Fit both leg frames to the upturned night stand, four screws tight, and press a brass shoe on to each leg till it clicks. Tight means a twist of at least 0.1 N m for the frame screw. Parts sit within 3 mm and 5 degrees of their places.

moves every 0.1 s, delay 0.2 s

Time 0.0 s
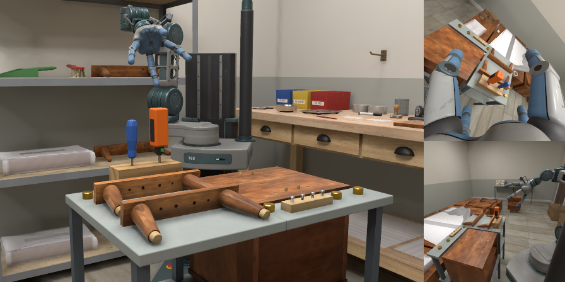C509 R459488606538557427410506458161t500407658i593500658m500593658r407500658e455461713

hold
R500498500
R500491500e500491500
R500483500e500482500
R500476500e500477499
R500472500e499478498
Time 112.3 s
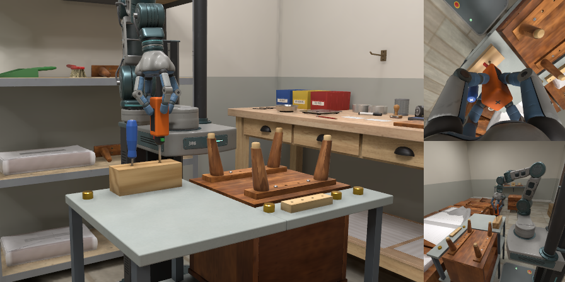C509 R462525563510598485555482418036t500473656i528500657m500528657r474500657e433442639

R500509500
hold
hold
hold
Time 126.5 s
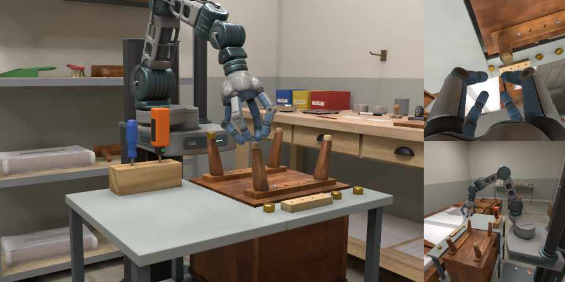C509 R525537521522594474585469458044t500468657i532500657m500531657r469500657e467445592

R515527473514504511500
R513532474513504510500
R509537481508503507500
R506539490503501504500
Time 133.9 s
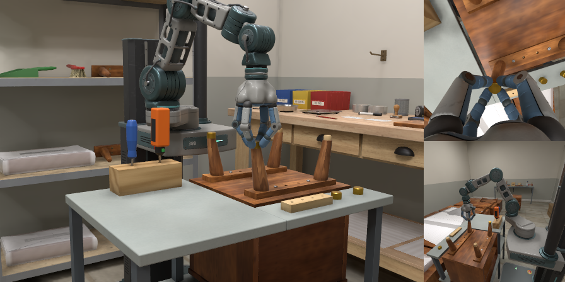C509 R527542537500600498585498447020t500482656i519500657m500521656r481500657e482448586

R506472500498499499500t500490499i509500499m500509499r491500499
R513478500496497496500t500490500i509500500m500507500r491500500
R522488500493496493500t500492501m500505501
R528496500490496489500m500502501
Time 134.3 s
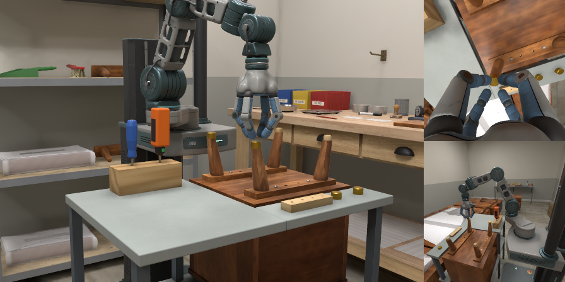C509 R528535537501600496585497447030t500477656i524500657m500526656r476500657e480447588

R534503500490495488500r498500501
R539508499491493488500i501500500e504504501
R545514498493492491500e515509494
R548518498496491495500
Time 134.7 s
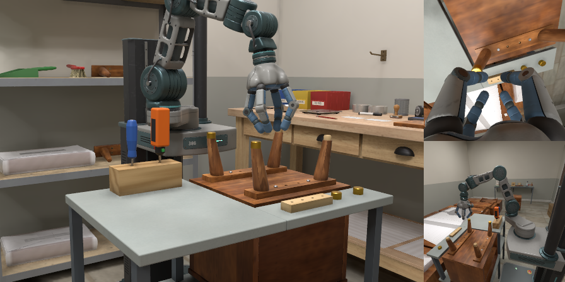C509 R540532536515598484587479454043t500469657i531500657m500531657r469500657e480445592

R550520498499490500500
R548522498501490503500
R542522498504492506500
R534520498507494511500
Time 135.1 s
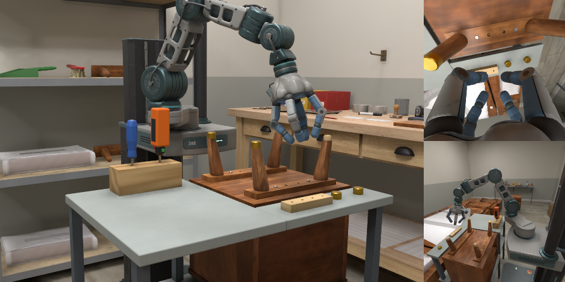C509 R560539534524595481590471467043t500469657i531500657m500531657r468500658e491450587

R529520497508495514500
R525522498508495514500
R519527499507496511500
R511535499504497507500
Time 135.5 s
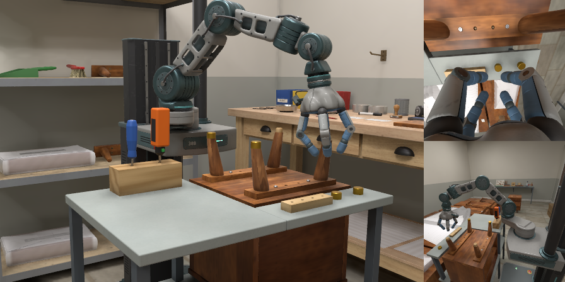C509 R575548533511599492596487475043t500469657i531500657m500531657r468500658e512461579

R505536499502499503500
R501530500
R500519500
R500509500
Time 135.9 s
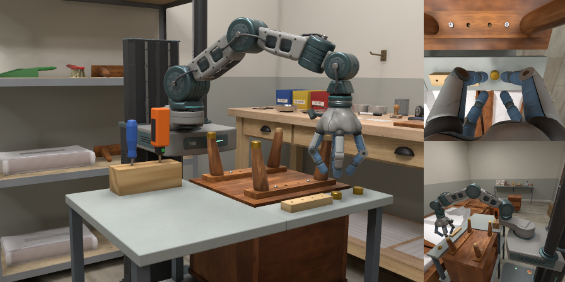C509 R580561533500600500598500479043t500469657i531500657m500531657r468500658e525473574

hold
hold
hold
R500508500500499500500
R500517499
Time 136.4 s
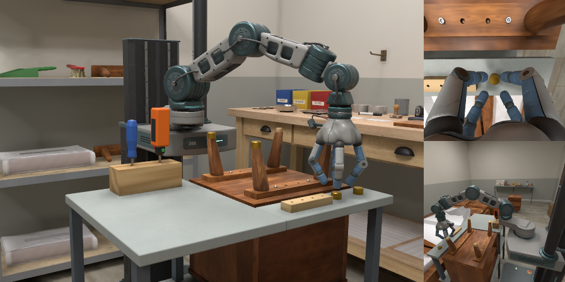C509 R580566533500600500598500478043t500469657i531500657m500531657r468500658e526475573

R500520499
R500517500
R500510501499500500500
hold
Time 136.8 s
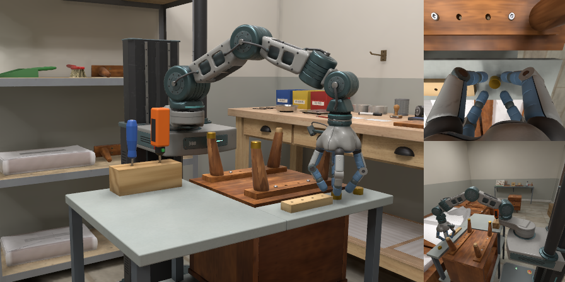C509 R580572533500600500598500479043t500469657i531500657m500531657r468500658e527478572

hold
hold
hold
R500501500t500504500i496500500m500496500r506500499
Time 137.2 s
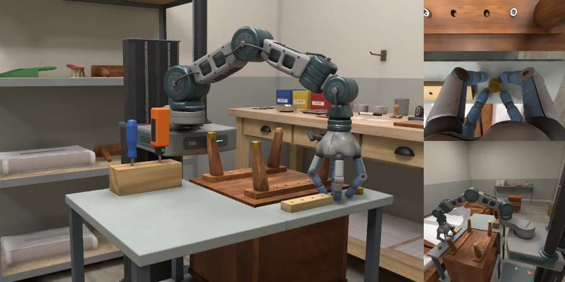C509 R580574533500600499598500479043t500469657i531500657m500531657r468500658e528479573

hold
Rt500504500i496500500m500496500r505500500
Rt500504500i496500500m500496500r504500500
Rt500504500i496500500m500496500r504500500
Rt500504500i496500500m500496500r505500500
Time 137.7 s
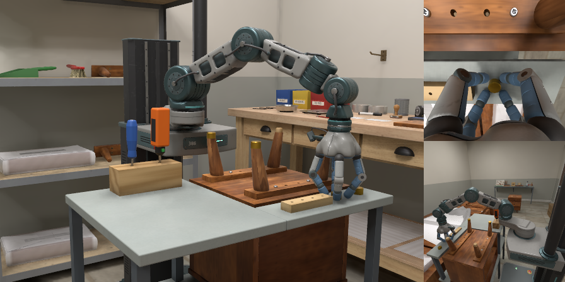C509 R580575533500600499598500479036t500473657i528500657m500527657r473500657e528479572

Rt500504500i496500500m500496500r504500500
R500498500t500504500i496500500m500496500r504500500
R500487500t500504500i496500500m500496500r505500500
R500474500t500504498i493500497m500493497r508500497
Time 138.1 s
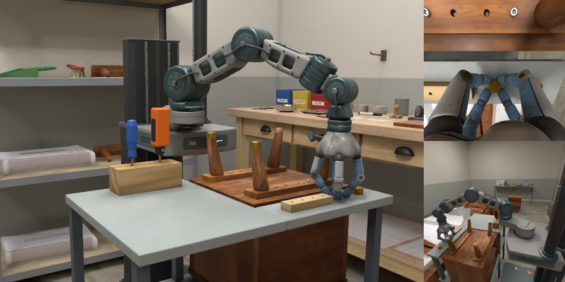C509 R580575533500600499598500479027t500478657i523500657m500523657r478500657e528479572

R499462500t500516491i475500486m500475486r525500486
R500456502499500499500t500526483i461500472m500461472r539500471e488483507
R500456511497500495500t500528481i458500467m500458467r542500466e477474514
R500459521494500490500t500527482i459500468r541500467
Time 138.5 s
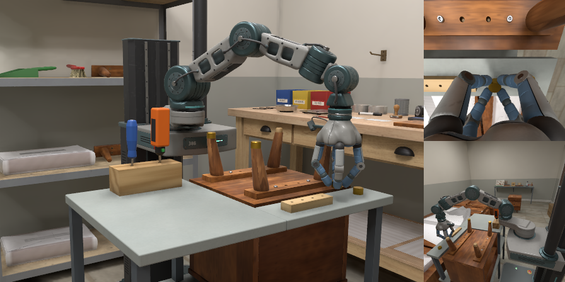C509 R580565533500600499598500479021t500481657i521500657m500521657r481500657e526474574

R500463530494500489500t500526483
R501466536496500491500
R502470540499500495500
R503472542501500499500
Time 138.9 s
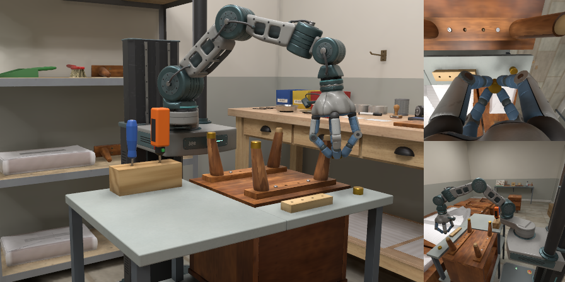C509 R581548540511599492597487480019t500482655i520500656m500520656r482500656e515461582

R503476544503500504500
R504480544505500507500
R504488540506500510500
R503496533505500511500
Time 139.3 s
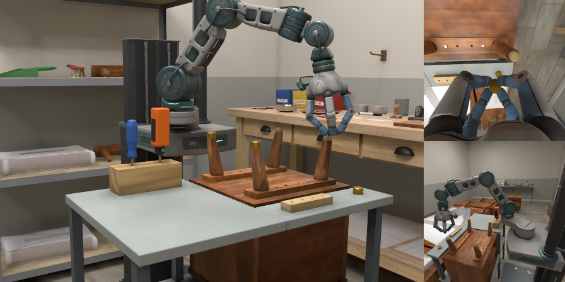C509 R582536558514599492597484479019t500482655i520500656m500520656r482500656e509453592

R503507522504500508500
R502513512502500505500
R500510504
hold
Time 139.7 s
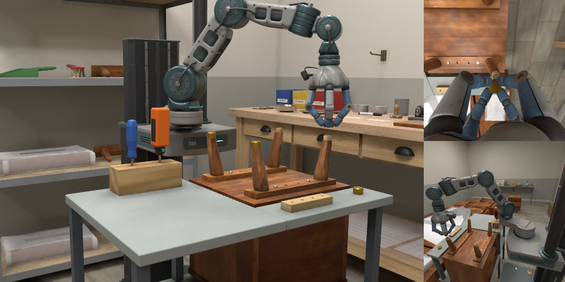C509 R584533572502600498598498479019t500482655i520500656m500520656r482500656e515453596

hold
hold
hold
R499505499500500499500
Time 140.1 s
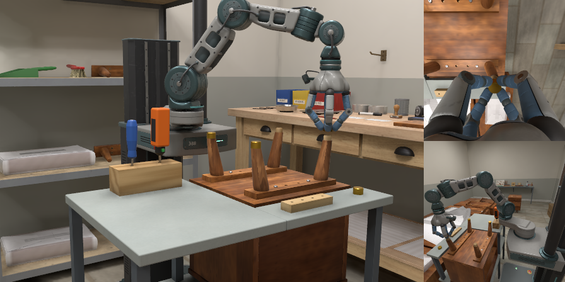C509 R584536573500600499598500479019t500482655i520500656m500520656r482500656e517454596

R499509499499500498500
R499510499
R500509500
R500509500
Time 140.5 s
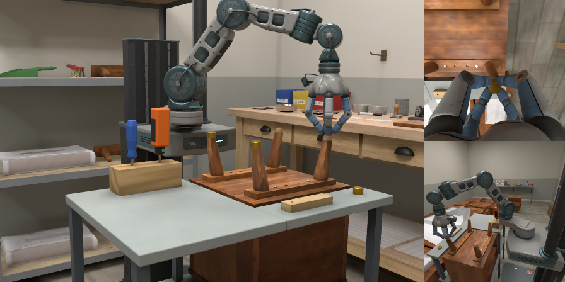C509 R584538573501600498598498479019t500482655i520500656m500520656r482500656e517454596

R500508499
R500507500
R500506500
R500505500
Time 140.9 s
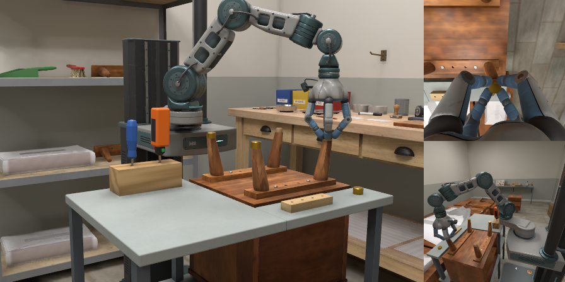C509 R584542573501600498598498479019t500482655i520500656m500520656r482500656e517455596

R500506500
R500506500
R500505500
R500503500t500525484i459501469r541501467
R500501500
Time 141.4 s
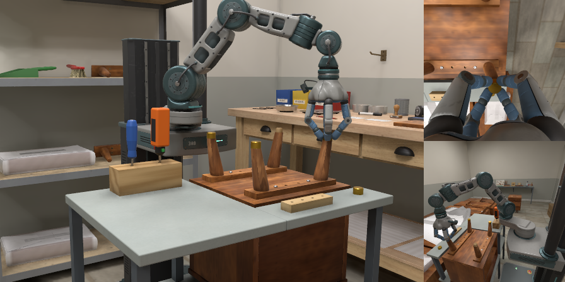C509 R584543573502600498598498479019t500482655i520500656m500520656r482500656e517455595

R500499500
R500498500
hold
hold
hold
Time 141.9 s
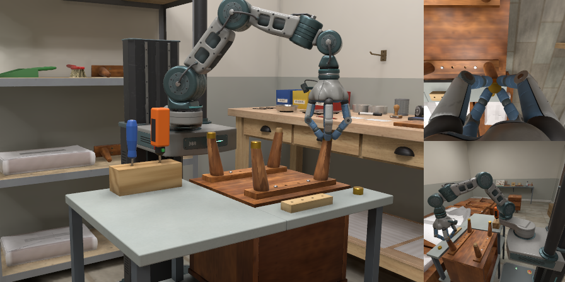C509 R584542573502600498598498479019t500482655i520500656m500520656r482500656e517455595

R500497500t500513493i477501487m500476486r523501486
R500495500t500501500i499500500m500501500r500500499
R500485500t500498500i502500500m500502500r498500500
R500474498t500496500i504500500m500504500r496500500
R504475492500500498500t500491500i508500499m500508500r490500500
R508487485499500497500i508500500
R515502473498500495500t500493501i506500501m500506501
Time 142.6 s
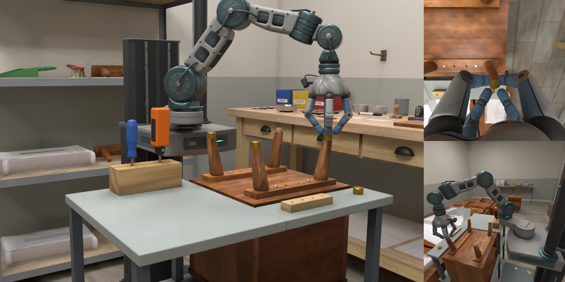C509 R584537573502600498598498479024t500479656i522500657m500522657r479500657e516453596

R519514465498500494500i503500501
R521525461i502500501m500502501e520522480
R522531461m500502500r499500500e527529478
R521536465501500504500m500501500e536539478
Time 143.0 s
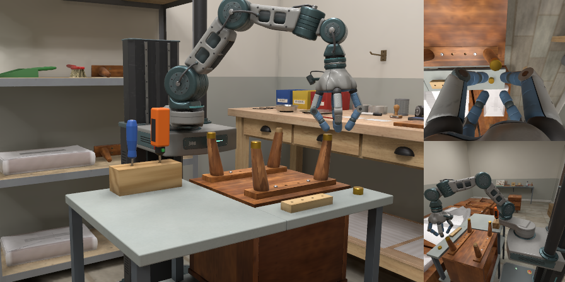C509 R589536562508600496597491479041t500470657i530500657m500530657r470500657e519456592

R518540470503500508500e542544480
R512543480503500507500
R506542491
R501534498
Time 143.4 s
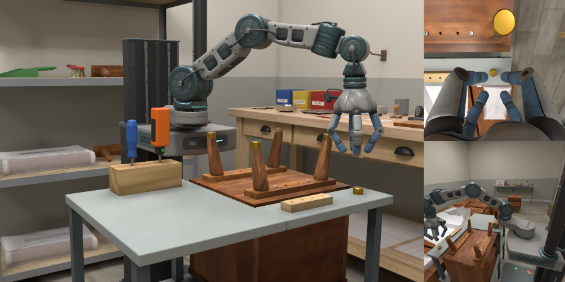C509 R597550547503600499598497479043t500469657i531500658m500531658r469500657e533471582

R499526500499500500500
R500515500
hold
hold
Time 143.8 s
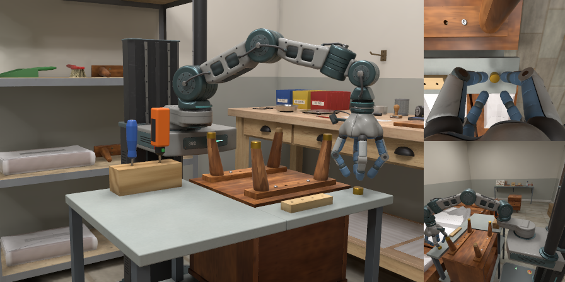C509 R598565545500600500598500479043t500469657i531500658m500531658r469500657e538480580

hold
hold
R500509500
R500517500501499500500
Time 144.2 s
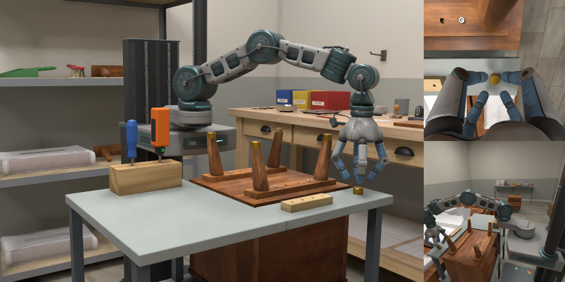C509 R598566545500600500598500479043t500469657i531500658m500531658r469500657e539480580

R500520500
R500517500
R500510500
hold
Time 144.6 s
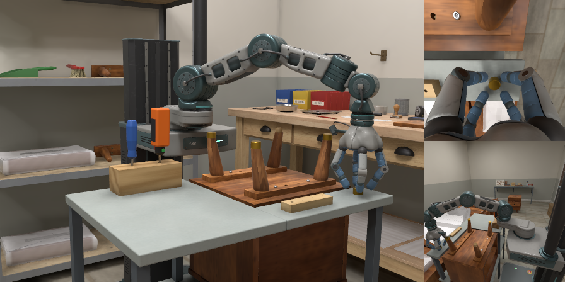C509 R598573545500600501598500480043t500469657i531500658m500531658r469500657e540483579

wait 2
Rt500504501i495500500m500495500r504500501
R500501500
Rt500505500i495500500m500495500r504500500
Rt500506500i495500500m500495500r506500500
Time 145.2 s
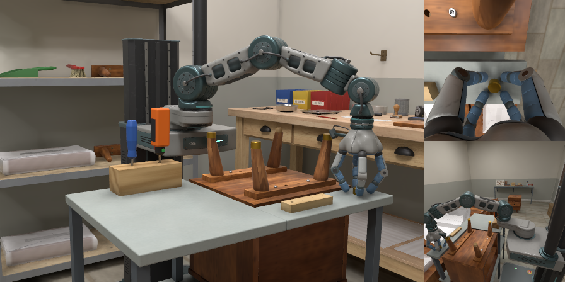C509 R599575545500600500598500480042t500470657i530500658m500530658r469500657e540484579

Rt500506500i495500500m500495500r506500500
Rt500505500i495500500m500495500r505500500
Rt500506500i495500500m500495500r506500500
R500497500t500501500i495500500m500499500r506500500
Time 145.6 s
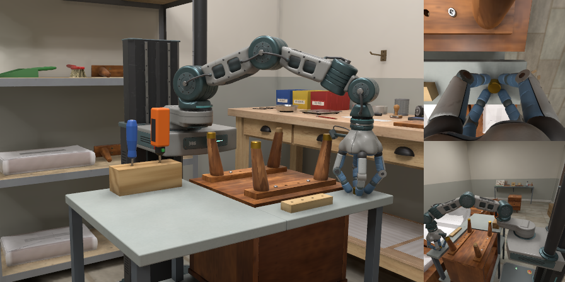C509 R599575545500600500598500479028t500477658i524500658m500524658r476500658e540484579

R500485500t500506497i492500496m500491496r509500496
R500470500t500518490i474500485m500473485r526500485
R499456500499500499500t500528482i461500471m500459471r540500470
R498448502498500497500t500530480i457500466m500456466r543500465
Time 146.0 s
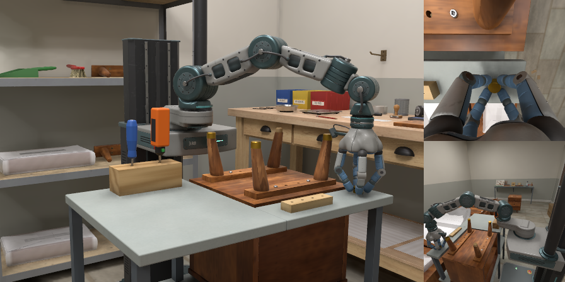C509 R599572545500600501598500479024t500480658i521500658m500522658r479500659e540483579

R495448506496500493500e471467510
R492452511493500488500r542500466
R488460516492500484500
R485466522492500483500m500456466
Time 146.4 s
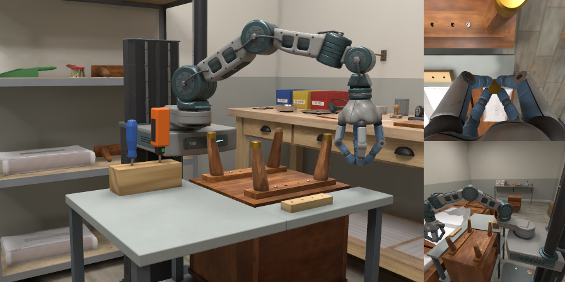C509 R598552546505600497598494480019t500482656i519500657m500520657r481500657e533471582

R481471528494500483500
R477473534495500485500
R473477540499499490500
R472481544502499496500
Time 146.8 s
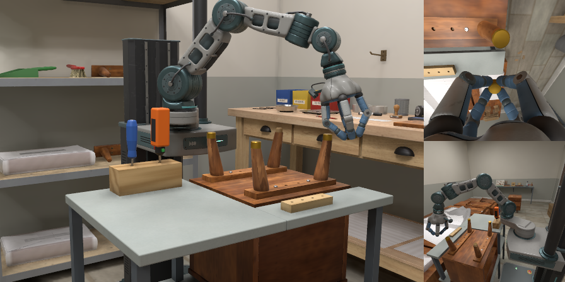C509 R593537554529595485593469482019t500482656i519500657m500520657r481500657e511455592

R472487545504499500500
R471491546505499501500
R470494547505499502500
R470497547506499503500
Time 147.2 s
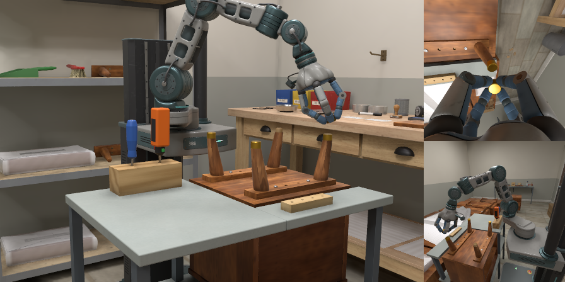C509 R582529572538591485590459483019t500482656i519500657m500520657r481500657e492446601

R472500546507499508500
R473503544507499513500t500528482m500456465
R476505541506499518500
R478507539505499520500
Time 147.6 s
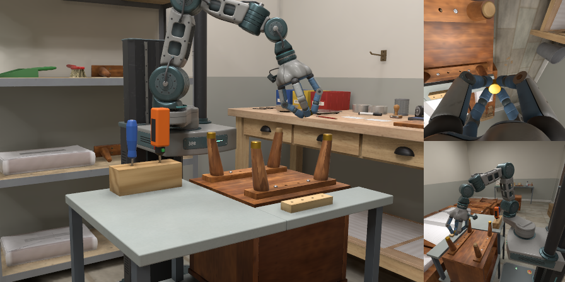C509 R570527592535593492591464480019t500482656i519500657m500520657r481500657e480442606

R479511537504500519500
R480515535502500517500
R485517527501500512500
R491518517500500507500
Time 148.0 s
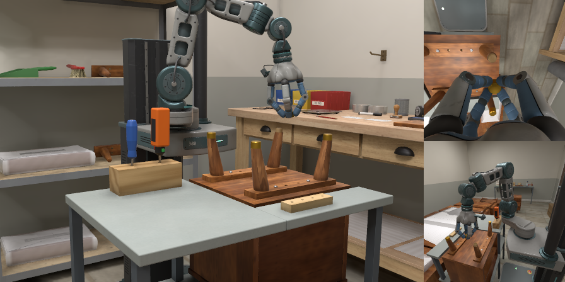C509 R560530609512599500597489479019t500482656i519500657m500520657r481500657e484442608

R496512507
hold
hold
hold
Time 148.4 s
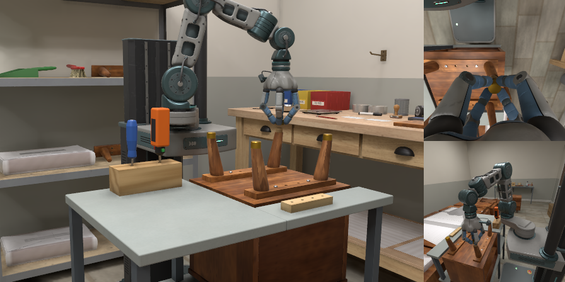C509 R555537617500600500598500479019t500482656i519500657m500520657r481500657e490443609

R499503500499499499500
R498507499498499498500
R499509499
R500509500
R500508500
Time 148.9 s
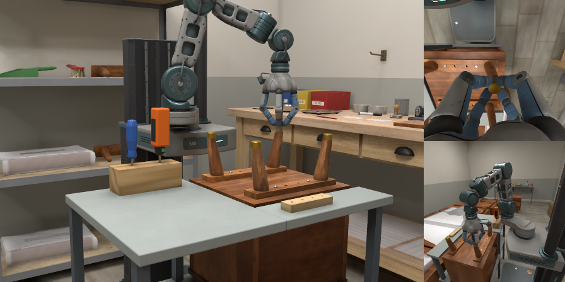C509 R555538617501600499598498480019t500482656i519500657m500520657r481500657e489443610

R500507500
R500507500
R500507500
R500505500
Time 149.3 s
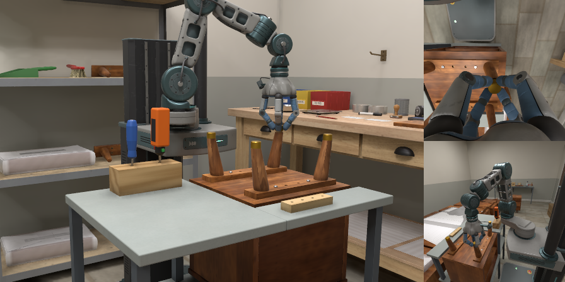C509 R555541617502600499598498480019t500482656i519500657m500520657r481500657e490443610

R500506500
R500505500
hold
R500503500t500527483i458501467r542501466
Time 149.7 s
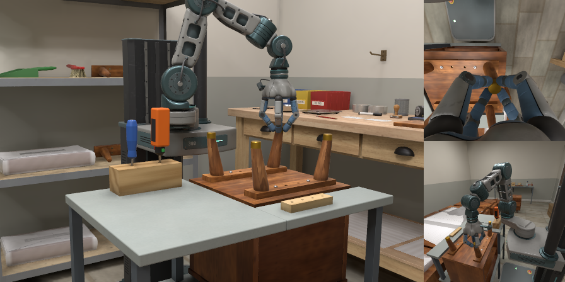C509 R555543617502600498598498480019t500482656i519500657m500520657r481500657e491443610

R500500500
R500499500
R500498500
Ri458501467r542501466
Ri458501467r542501466
Ri458501467r542501466
Ri458501467r542501466
Ri458501467r542501466
Ri458501466r542501465
Ri458501466r542501465
R500497500t500514493i476501486m500475486r524501486
Rt500501500i500500501m500501500r500500501
R500490500t500498500i502500500m500502500r498500500
R500478500t500496499i504500499m500504499r496500499
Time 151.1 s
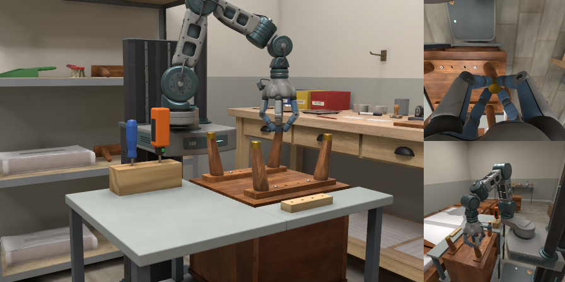C509 R555542617502600499598498480020t500482656i519500657m500520657r480500657e491443610

R498470494498500497500t500490499i510500499m500509499r490500499
R496471485495500493500t500478501i522500500m500521500r478500500
R493475475492500490500t500469501i531500500m500530500r469500500
R491481465491500488500t500472501i529500500m500528500r472500500
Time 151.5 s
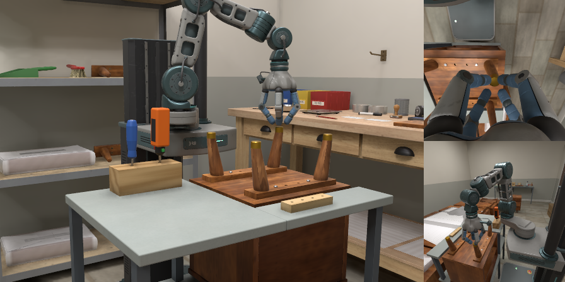C509 R555535616503600498598496480030t500476656i524500657m500525657r475500657e487442609

R491486460490500487500
R491488459490500487500
R492489465491500489500
R493491473494501492500
